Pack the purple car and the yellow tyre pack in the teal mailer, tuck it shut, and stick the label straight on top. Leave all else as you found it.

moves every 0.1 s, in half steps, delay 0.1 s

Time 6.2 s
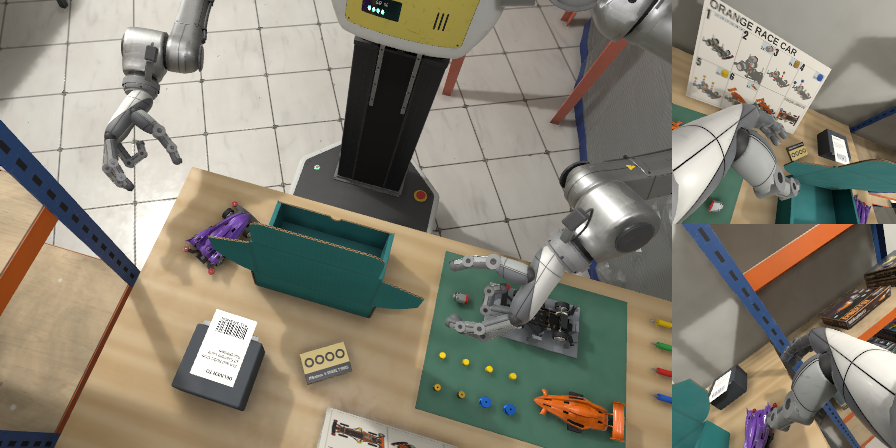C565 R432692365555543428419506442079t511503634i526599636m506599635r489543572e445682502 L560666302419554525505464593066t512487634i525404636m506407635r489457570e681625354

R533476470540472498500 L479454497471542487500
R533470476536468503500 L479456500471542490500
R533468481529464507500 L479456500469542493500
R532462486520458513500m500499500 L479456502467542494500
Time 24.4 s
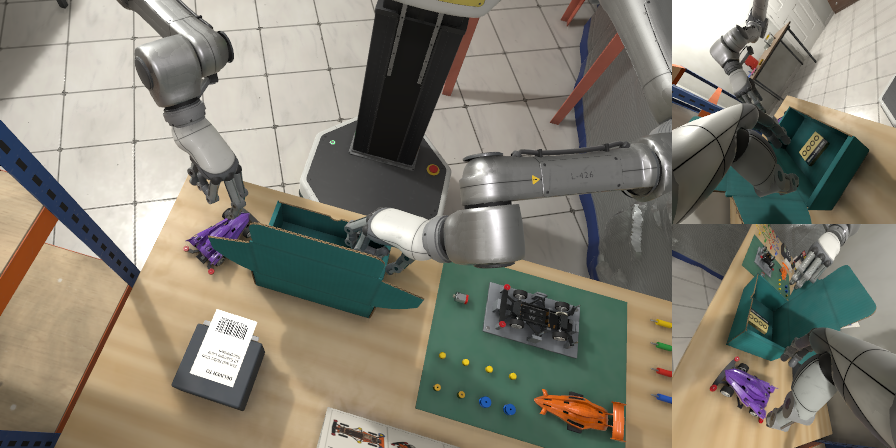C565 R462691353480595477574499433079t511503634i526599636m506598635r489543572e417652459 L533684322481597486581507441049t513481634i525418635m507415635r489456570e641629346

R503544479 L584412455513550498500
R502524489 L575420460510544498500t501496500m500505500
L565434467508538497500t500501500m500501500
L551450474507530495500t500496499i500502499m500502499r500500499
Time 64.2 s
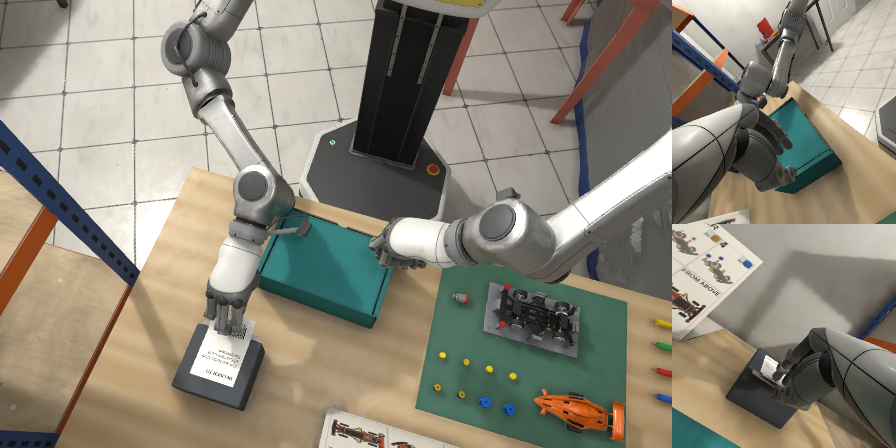C565 R473704298484586451474448418005t516536634i526557636m507558636r489543572e449677423 L544684321499600497594500465026t515470634i526428635m506428635r489456571e631587346

Rt500502499i499497499m500499499
Rt500505498i499494498m500496498r500500499
Rt501509497i498493497m499494497r500500497
Rt501512497i498492497m499493497
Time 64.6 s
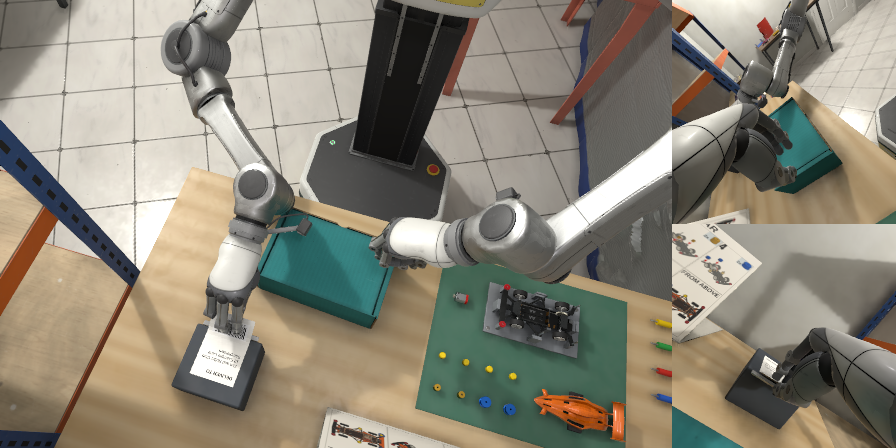C565 R473703298484585450474447419001t517539634i526556636m507557636r489543571e449677424 L544684321499600497594500465026t515470634i526428635m506428635r489456571e631587346

Rt501511497r500500497
R500496503t500509497i498492497r500500497
R501478501t500508497m500493496r500500497
R500452500t500508497r500500497
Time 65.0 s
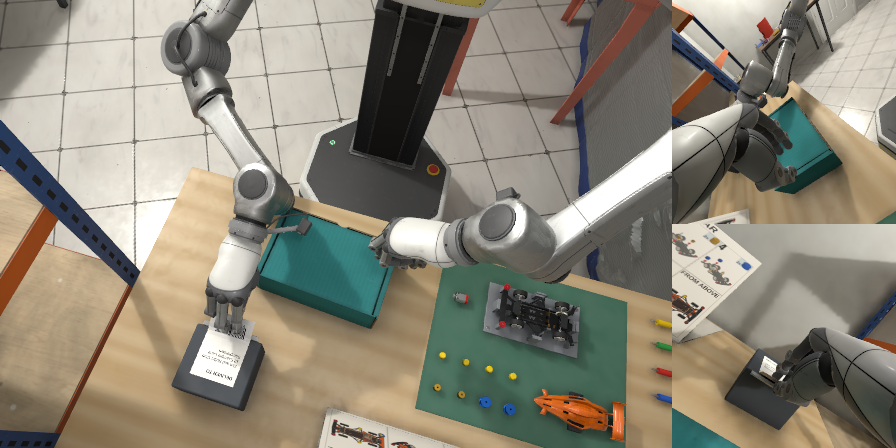C565 R473703298484585450474447419000t517542634i526556636m507556636r489544567e449677424 L544684321499600497594500465026t515470634i526428635m506428635r489456571e631587346

R501426501t500508497r500501497e482466481
R503414506499500501500t500509497i498494498m499495498r500501497e478460480
R516414518496500502500t500509497r500501497
R533424532492500503500t500509497
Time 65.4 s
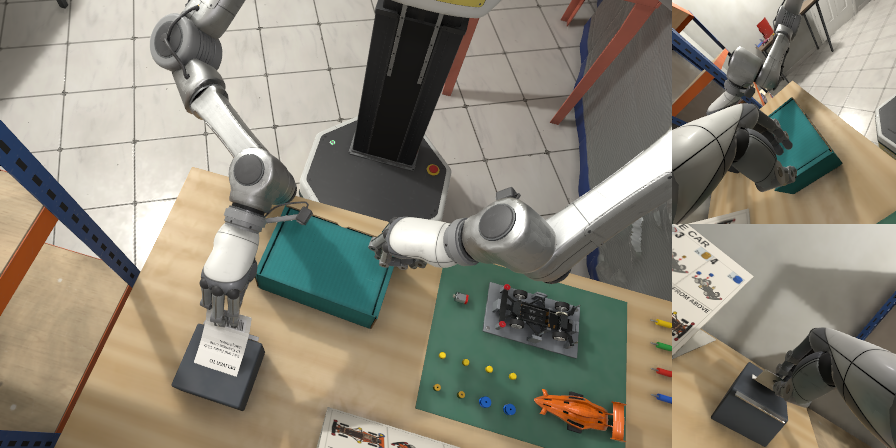C565 R473692298484585450474447419000t517542634i526554635m507554634r489544564e445671421 L543684321499600497594500465026t515470634i526428635m506428635r489456571e631587346

R552450550485500508500t500509497r500501498
R565478565481502509500t500509497e518538522
R576496572478502510500t499509497r500502499e527548527
R578500571476502508500t499509497e532550527
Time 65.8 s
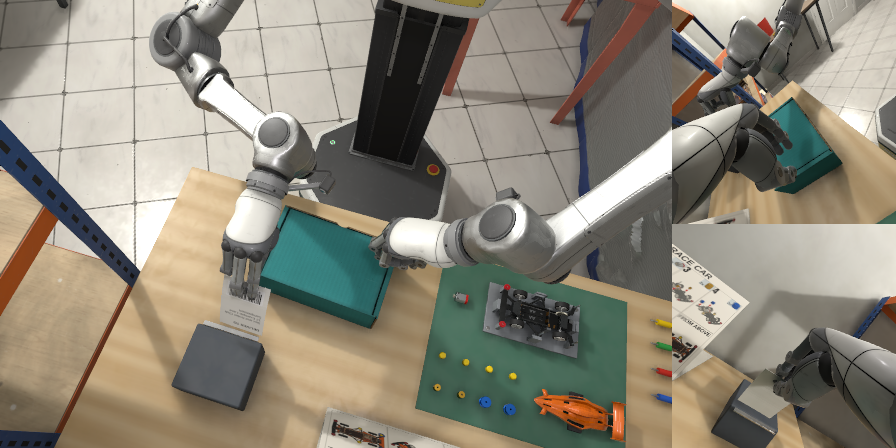C565 R483678307480578441477438425000t517542634i526554635m507554635r489546561e445674424 L544684321499600497594500465026t515470634i526428635m506428635r489456571e631587346

R578502571476502508500t499509497e535550527
R577504570478500510500t499509497e538548527
R577510570476500511500t499509497e541546526
R576514572476502508500t499509497m500496498e541544526
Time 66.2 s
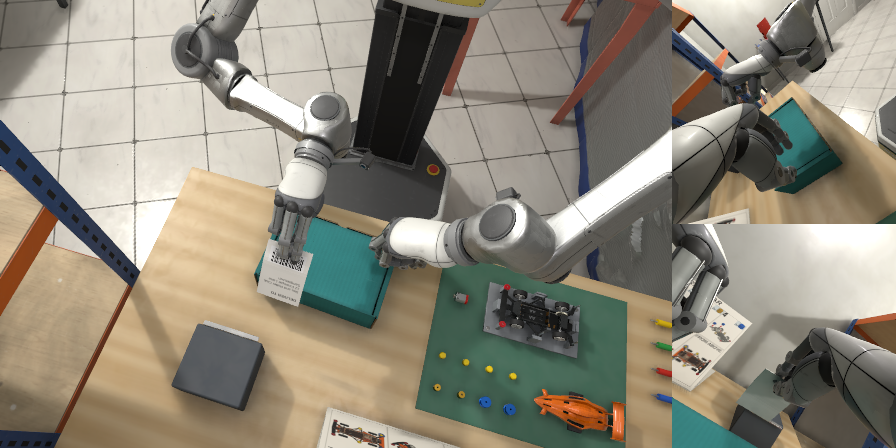C565 R499678322475566429481425437000t517542634i526554635m507554635r489547560e452684431 L544684321499600497594500465026t515470634i526428635m506428635r489456571e631587346

R570518566479502508500t499509497e539538522
R562518557482500508500t499509497e535532518
R549516544486500506500t499509497e528524514
R537512534489500503500t498509497e522516509
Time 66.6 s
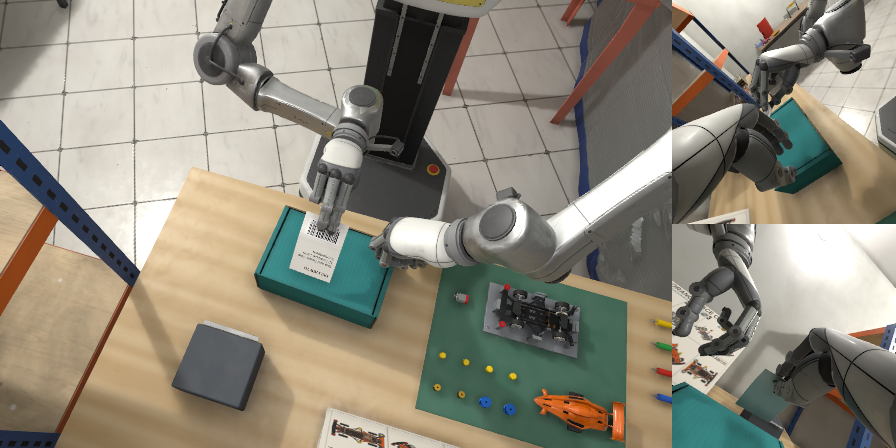C565 R512680334471553421485416449000t517542634i526554635m507554635r489547560e460693436 L544684321499600497594500465026t515470634i526428635m506428635r489456571e631587346

R521506519493500502500t498509497
Rt498509497i499495498
Rt498509497
R500500503t498509497
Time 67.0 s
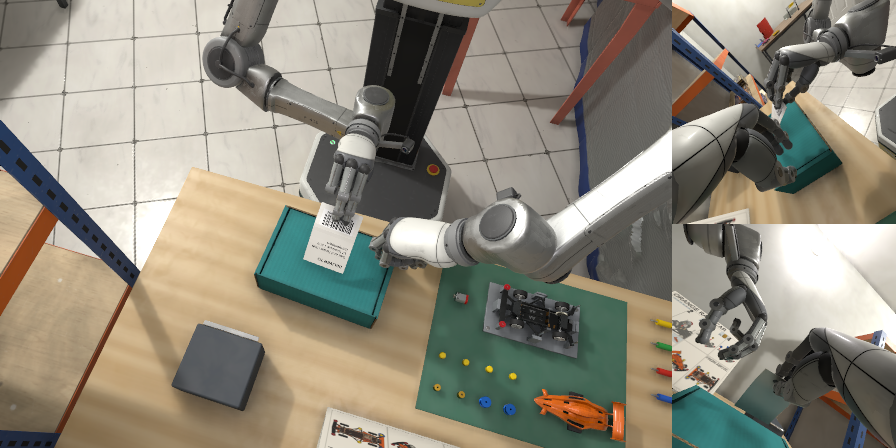C565 R518682339469547417487412455000t517542634i526554635m507554635r489547560e463695437 L544684321499600497594500465026t515470634i526428635m506428635r489456571e631587346

Rt498509497
Rt498509497
Rt498509497
Rt498509497
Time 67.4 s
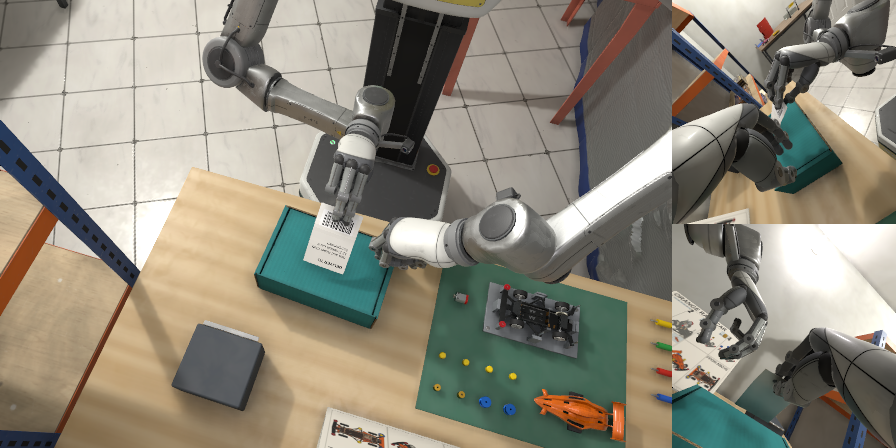C565 R518682339469547417487412455000t517542634i526554635m507554635r489547560e463695437 L544684321499600497594500465026t515470634i526428635m506428635r489456571e631588346

Rt498509497
Rt498509497
Rt498509497
Rt498509497
R499506499t497509497 L487502502
R498520487498502496500t497509497 L463508499
R496530483497502494500t497509497 L439516496
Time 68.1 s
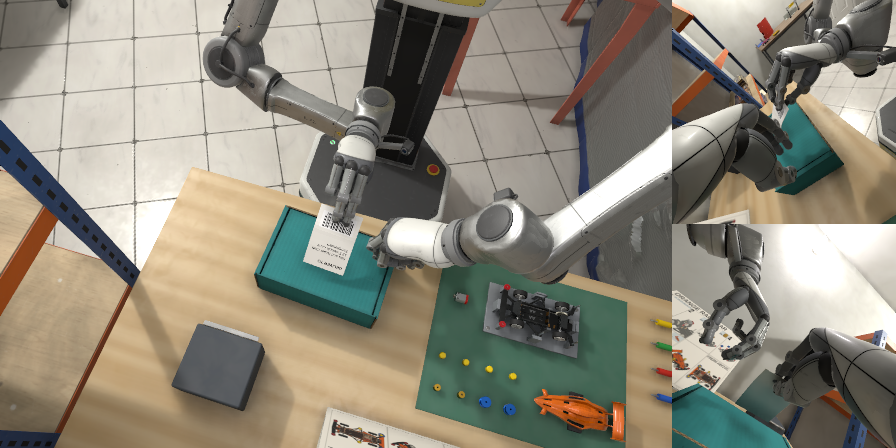C565 R518683339469547417486412455000t517542634i526554635m507554635r489547560e463695437 L542684321499600497594500465026t515470634i526428635m506428635r489456571e630588346

R497536492t497509497 L422522494
R497538500t497509497 L415524495
R499540504t497509497 L412526498499498501500
R500538503501500499500t497509497e503502503 L421530501
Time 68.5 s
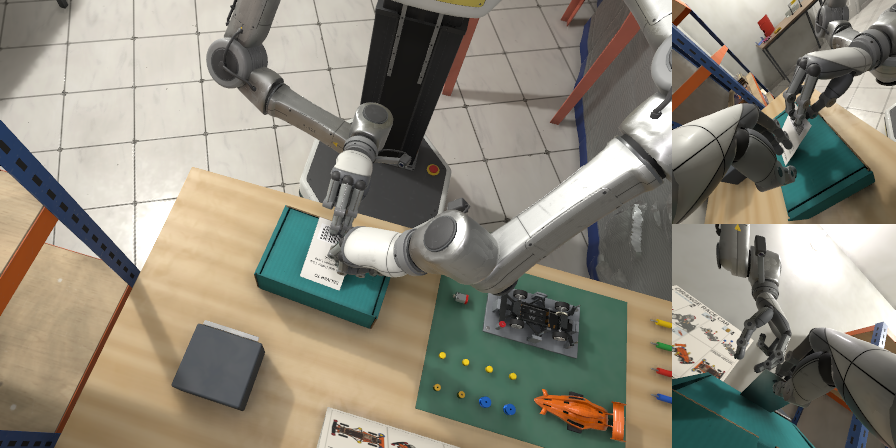C565 R518690337469547417484412456000t517542634i526554635m507554635r489547560e465696439 L527689319499600497594500465026t515470634i526428635m506428635r489456571e616594343

R501536501t497509497e503502500 L439538504
R501526501t497509497 L458542505
Rt497509497 L473538505
Rt497509497 L486532503
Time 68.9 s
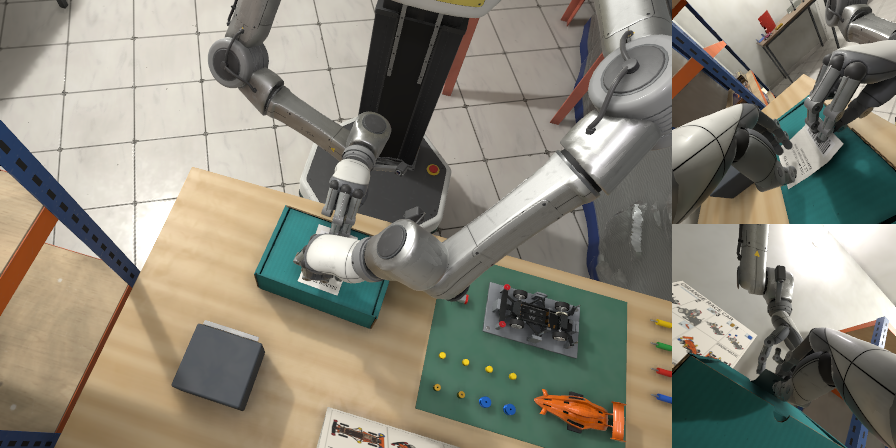C565 R518698337470547417483412456000t517542634i526554635m507554635r489547560e466697440 L513697320499600497594500466026t515470634i526428635m506428635r489456571e603603343

Rt497509497 L494528500
Rt498504499i499498499m499498499 L500520500
Rt500501500i500499500m500500501 L503518500t500501500
Rt500500499i500501500m500501500 Lt500496500i499502500m500503500r500500499
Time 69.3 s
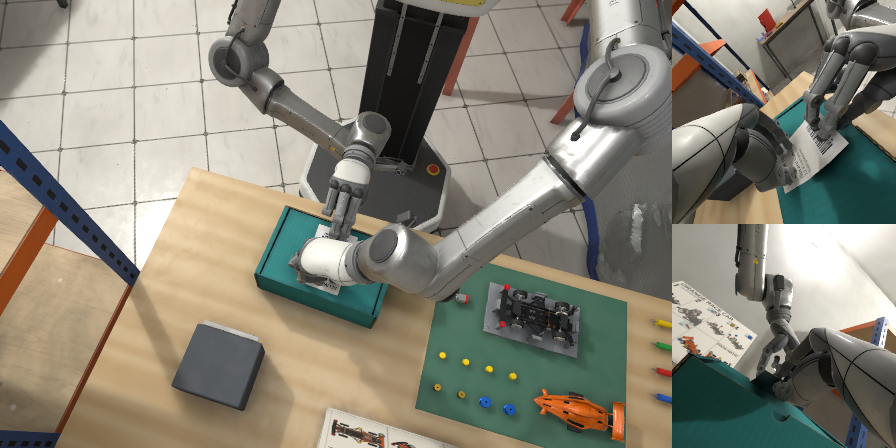C565 R518698337470547417484412456000t517541634i526554635m507554635r489547560e466697440 L511701320498600497594500466025t515470634i526429635m506428635r489456571e600607343

Rt500499500 Lt500492498i499504499m500504498r500500497
Ri500502500m500501500 Lt501490498i499504499m500505498
Rt500500499i501506501m500502500 Lt500491498m500503499r500500497
Rt500497499i501510500m500506500 Lt500496500i500502500m500501501r500500497
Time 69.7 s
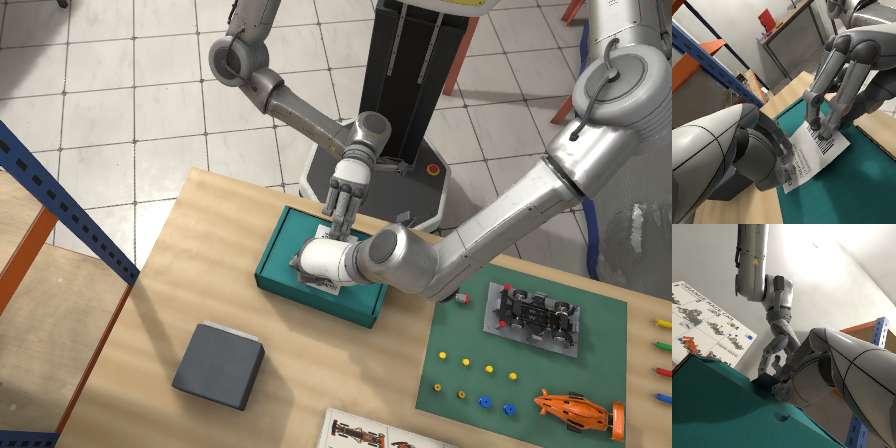C565 R518698337470547417484412455000t517538634i525553635m507555635r489547560e466697440 L511702320498600497594501466017t516465632i525431634m506433633r489456569e600607344

Rt499493500i501517499m500510500r500498505 Lt499500501i500500501m500499501r500500497
Rt499492500i500511499 Lt499502501i500499501m500498501r500500497
Rt499494500i500505500r500499506 Lt499503501r500499498
Rt499496500r500499506 Lt499504501i500498500m500498500
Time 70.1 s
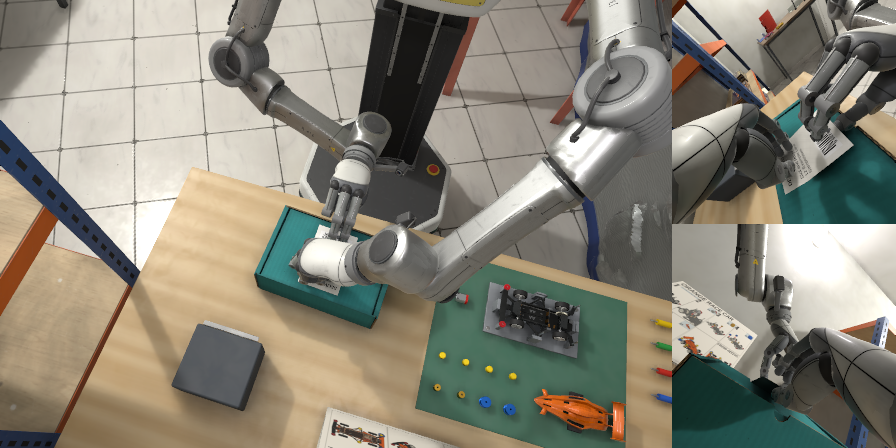C565 R518698337470547417483412455018t515532634i526567635m507565635r489545565e466697440 L511702320498600497594501466015t517463633i525432635m506432634r489456565e600608343

Rr500499505 Lt499505501r500499501
R500498506r500499504 Li500498501m500498501r500500502
R502498507 Lt499506502r500501503
R502498510t500500501 L504514501i500498501m500498501r500501503
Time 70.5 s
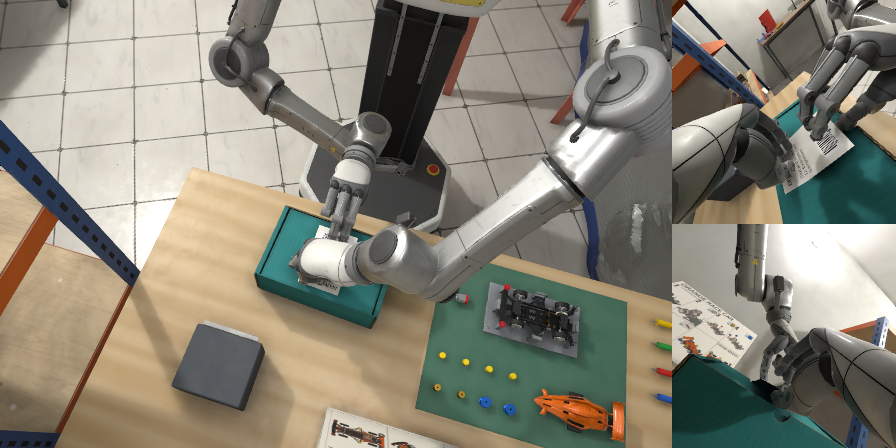C565 R518698337470547417483412456020t515529634i526566635m507566635r489544571e466697440 L511702320498600497594501466015t517463632i525431634m506431634r489456566e600608343

R505498513t500501500 Lt499506502
R505498515t500501500 Lr500500502
R506498517t500501500
R508496518500500500500t500501500
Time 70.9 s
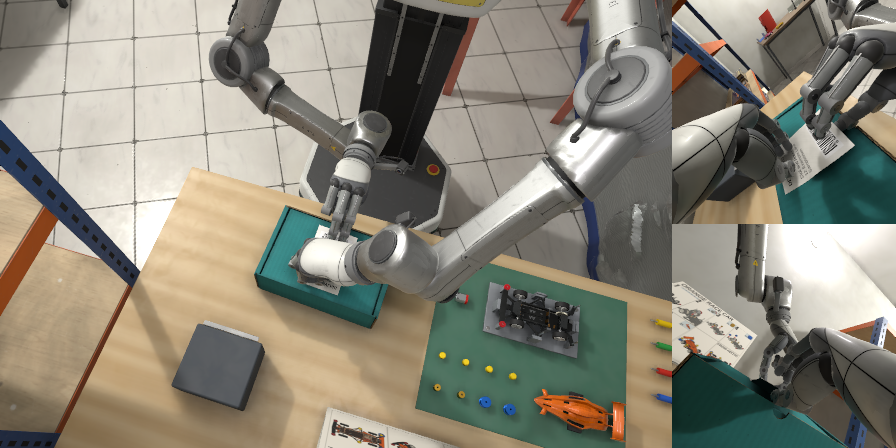C565 R518699338470547417484412456019t515530635i526566635m507566635r489544571e466698441 L511702320498600497594501466015t516463633i525432634m506431634r489456569e600607343

R508496518t500501499
R508496518t500501499 Lr500500501
R508498518t500501499 Lt499506501
R508498518 Li500498501
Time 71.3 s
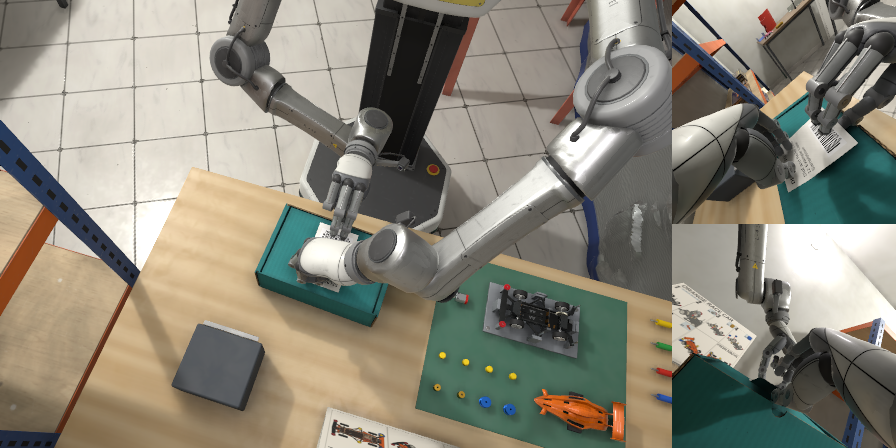C565 R519698340469547417484412456018t515531635i526566635m507566635r489544571e466698442 L511701320498600497594500466017t516464633i525431635m506430635r489456570e600607343

R508496521
R510496522
R511496524 Lt499505502i500497501m501498501r500500501
R509500519t500501500 Lt499506502i500496501
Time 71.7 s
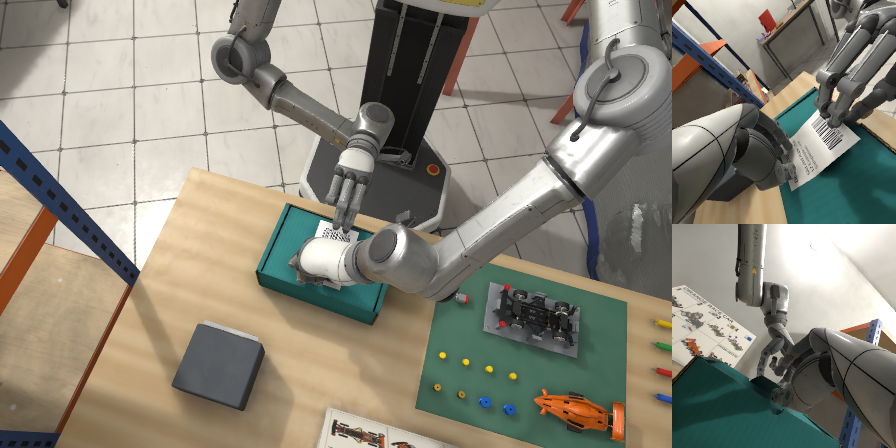C565 R520698344470547417484412456017t516532634i526566635m507566635r489544571e466699444 L511701320498600497594501466019t516466633i525431635m506430635r489456570e600607343

R508500518e499500504 Lt499507502m501497501
R505500515t500502500 Lt498509502i500496501
Rt500502500 Lt498510502i501495501m500497501
Rt500502500 Lt498511502
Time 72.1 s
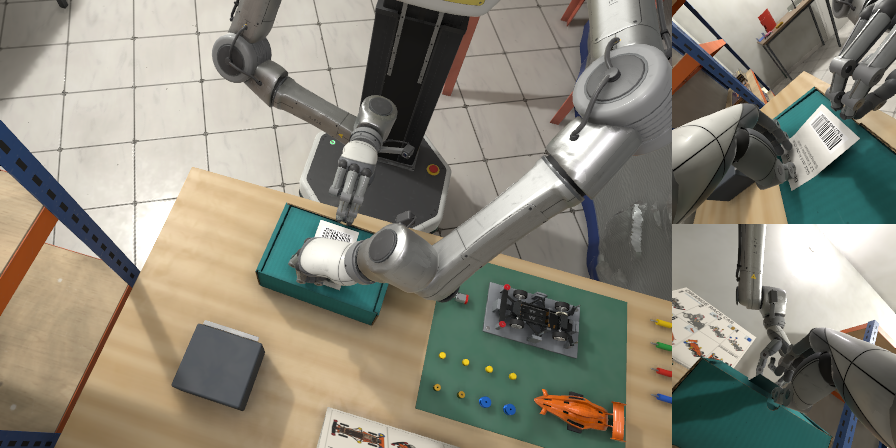C565 R522698347470547417484412456016t516533634i526566635m507566635r489544571e466700445 L511701320498600497594500466019t516465633i525431635m507429635r489456571e600607344

Lt498512502
Lt498513502i501494501m500497501
Lt498513502
Lt497514502i500494502
R501500499 Lt497515502m500497501
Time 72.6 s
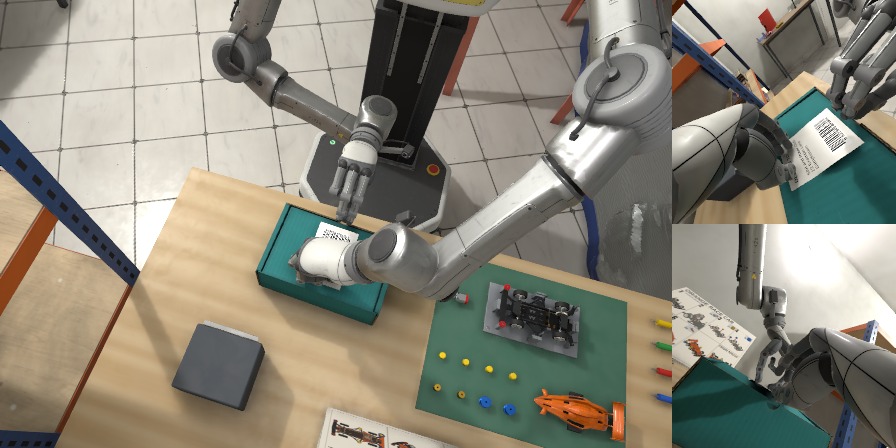C565 R522698347470547417484412456014t516535634i526566635m507566635r489544571e466700446 L510701320498600497594500466022t516467633i526429635m507429635r489456571e600607344

R500502497 Lm500497501
Lt498513502
Li501494501
hold
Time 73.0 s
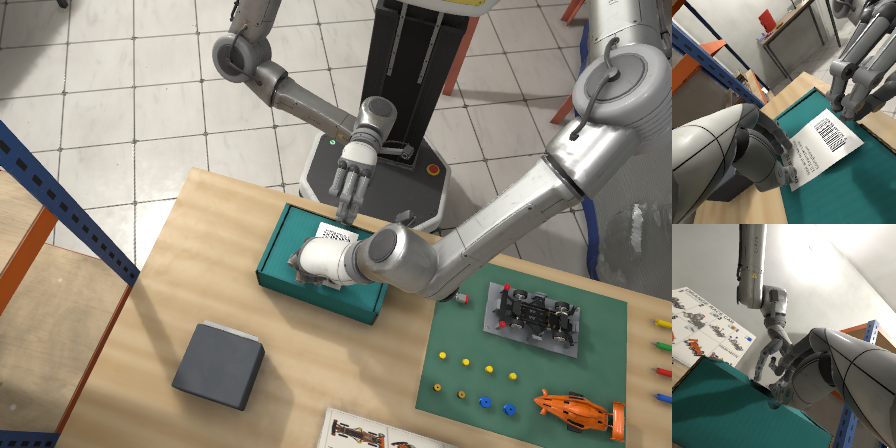C565 R522698347470547417484412456014t516535634i526566635m507566635r489544571e467700445 L510701320498600497594501466026t515471634i525429636m507427635r489456571e600607343

R497498500t500498500i500502500m500503500 L506514500
R475492510t499494500i500506500m500506500 L506498500m500499501
R447486519t499491500i500509500m500509500 L509482505
R420478525504498498500t498490500i500510500m500510500e424468536 L516480539t499505501i500499500m500501500
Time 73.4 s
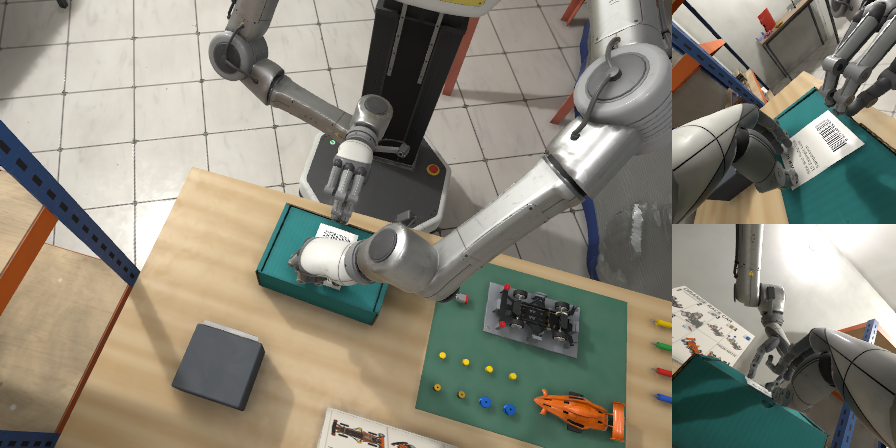C565 R519698348470547417484412456019t516533634i526569635m507569635r489544571e465699447 L511701320499600497594500466035t514476635i526425636m507426636r489456571e600607344

R406472526511494497500t498489500i500511500m500511500e406452538 L525488571t501493499i499504499m500502499
R407472518522490496500t498489500i500511500m500511500e403440536 L520512559t502490499
R413474507529488494500t498490500i500510500m500510500e405430530 L510532525t502491498i500503499
R415476498532486494500e408418524 L504528504t501495499
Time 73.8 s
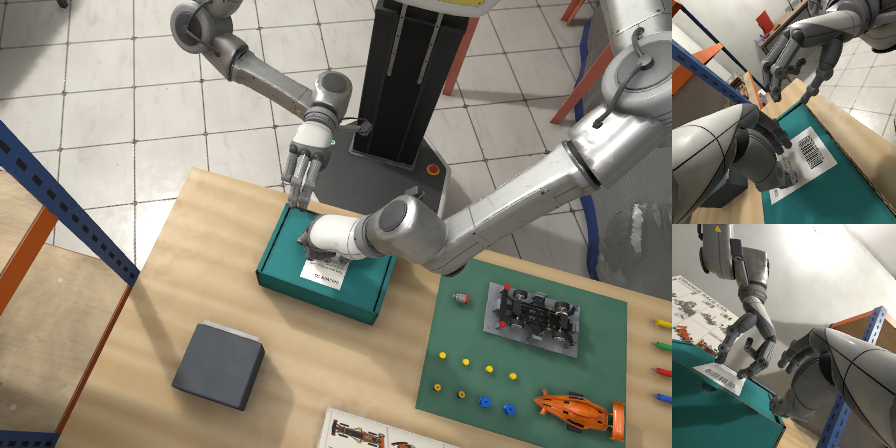C565 R499693352476558422484419444050t513518634i526584635m507584635r489544571e446690455 L514701330498600496594500466030t515474635i525427635m507428635r489456571e606601343

R416476497532486494500e409406523 L504512498i500501500
R416476497532486494500e413394521 L503494500
R418476498532486494500e419384521 L505478507t500497500
R425474499531486493500 L513476533t500499500
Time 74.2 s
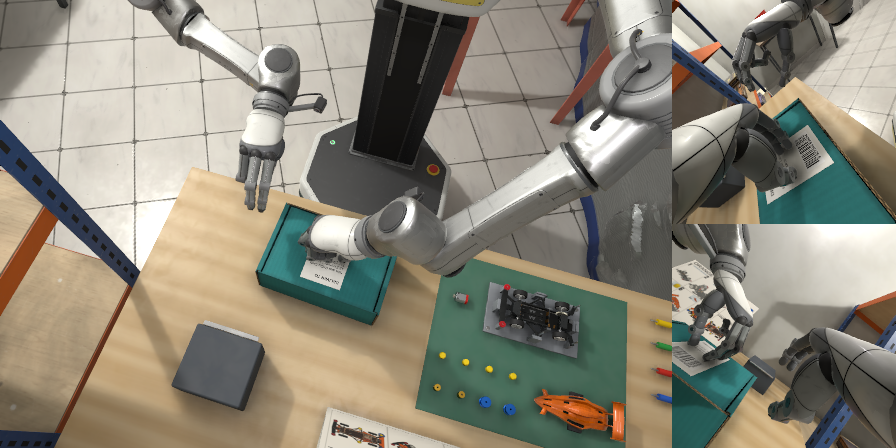C565 R480689352487577437488436424059t512513634i526589635m507589635r489544571e426670461 L515701330499600497594500466027t515471634i526428635m507428635r489456571e605602343

R435476503527488495500 L524490560
R451480504521492495500 L521516549
R466484502514494497500 L511534521
R482492499 L504528504
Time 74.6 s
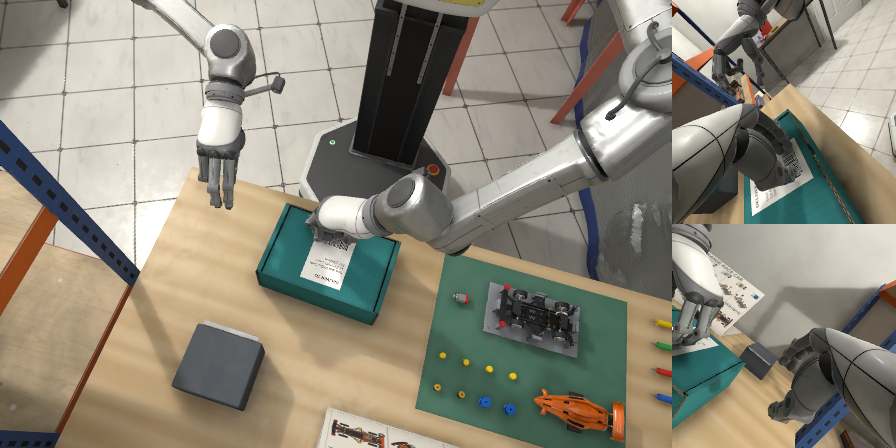C565 R467685353495587451492451413059t512513634i526589635m507589635r489544571e414647465 L518701339499600496594500466026t515470634i526428635m507428635r489456571e609599343

R493498499503500500500 L503512500
L503492500
L506468500
L517448496
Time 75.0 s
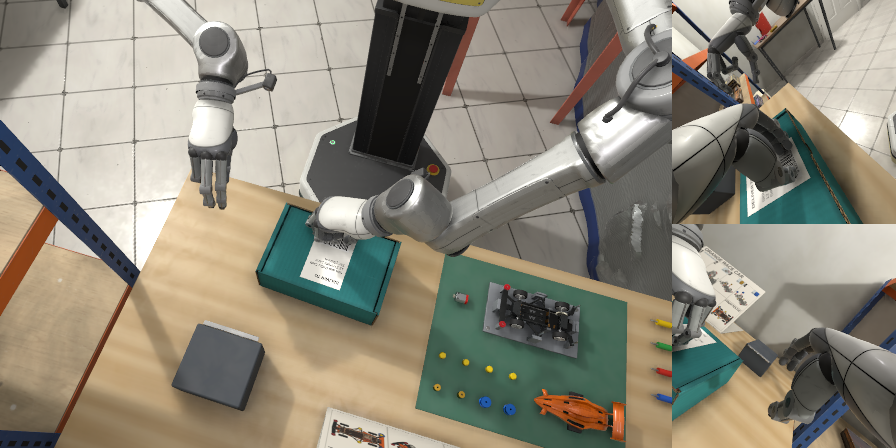C565 R465685352496588454492453412059t512513634i526589635m507589635r489544571e413643466 L518701339499600497594500466026t515470634i526428635m507428635r489456571e609599343

L534440496t500502500i500498500m500498500
L559444489t499506500i500494500m500495500
L577450481t499509500i500491500m500492500
L588456475t498510500i500490500m500490500
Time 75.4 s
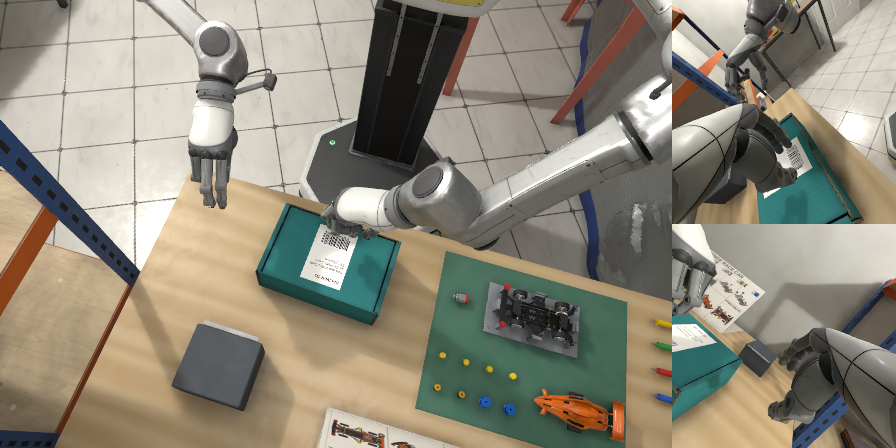C565 R466685353496588453492453412059t512513634i526589635m507589635r489544571e413643466 L527689337498600496594500466034t515474634i526424635m507424635r489456571e617590344

L589460476t498510500i500490500m500489500
L582464478t499508500i500492500m500492500
L571466481
L557474485
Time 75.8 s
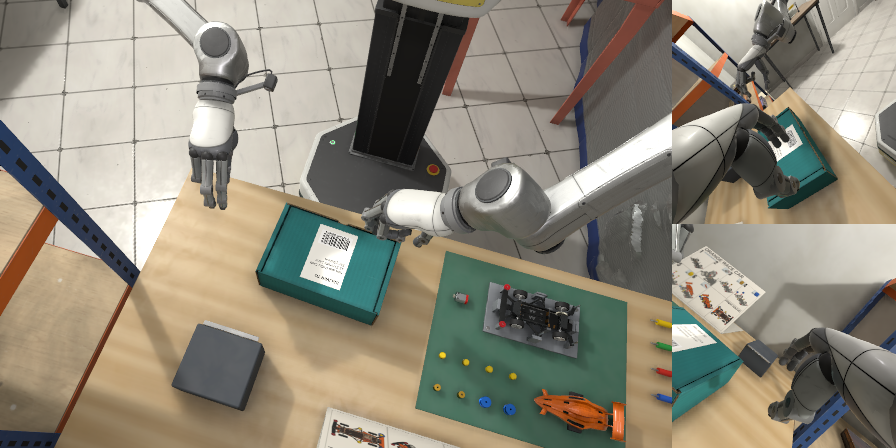C565 R466685353496588453492453412059t512513634i526589635m507589635r489544571e413643466 L544681332498600496594501466057t513486634i526412635m507412635r489456571e633583347

L542482490
L524490495
hold
hold
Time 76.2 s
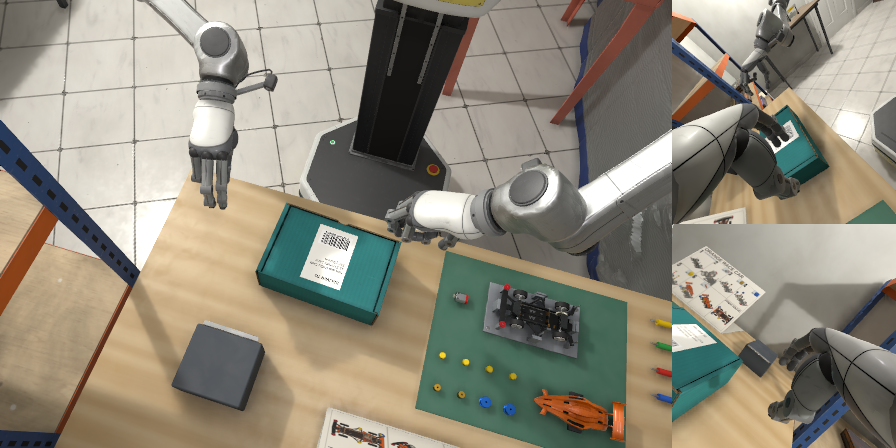C565 R466685353496588453492453412059t512513634i526589635m507589635r489544571e413643466 L552677329498600497594501466059t512487634i526411635m507412635r489456571e641581350

hold
L501498501
hold
R503498503 L504498501
R503498503
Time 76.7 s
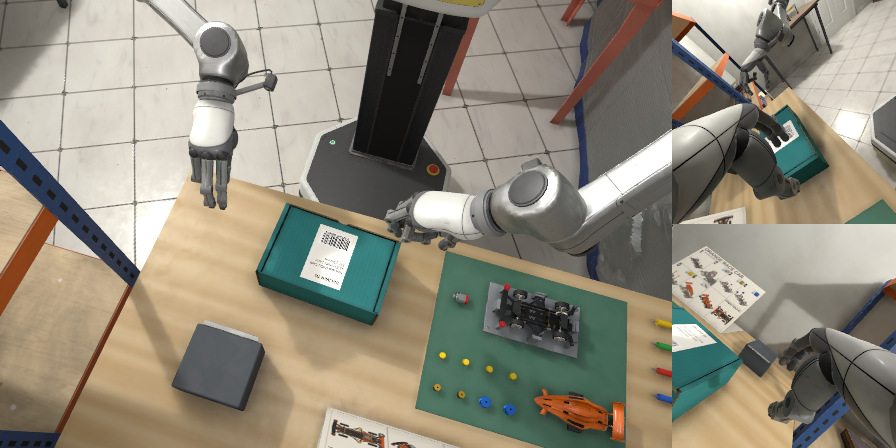C565 R466685353496588453492453412059t512513634i526589635m507589635r489544571e413643466 L552677329499600497594500466059t512487634i526411635m507412635r489456571e641580350

hold
hold
hold
hold
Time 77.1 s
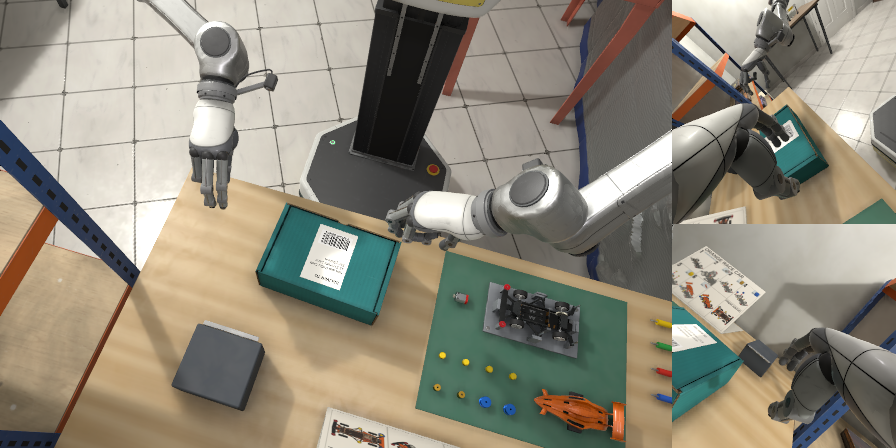C565 R466685353496588453492453412059t512513634i526589635m507589635r489544571e413643466 L552677329499600497594500466059t512487634i526411635m507412635r489456571e641580350

hold
hold
hold
hold
